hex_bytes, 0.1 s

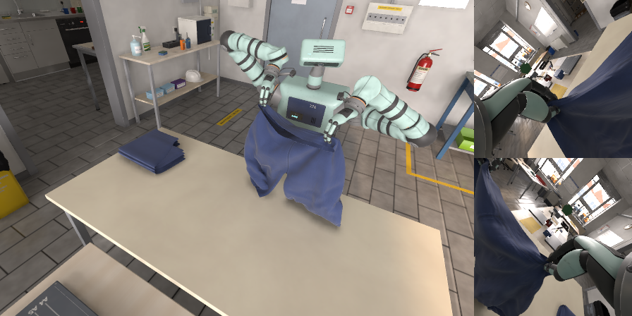R 134 406 918, -8 98 -17, -45 -19 -87, 0, tips 15 36 102, 17 48 105, 4 44 103. L 332 420 688, -15 98 -13, 75 19 64, 0, tips 11 -38 102, 18 -48 105, 4 -48 104. Base. Camera 811, 3 60 80, 100 -5 0

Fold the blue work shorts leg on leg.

85F8337807FB80979BFFF80080080080080080080080080078C8807438167F27A0FFF800800800800800800800800800800800800
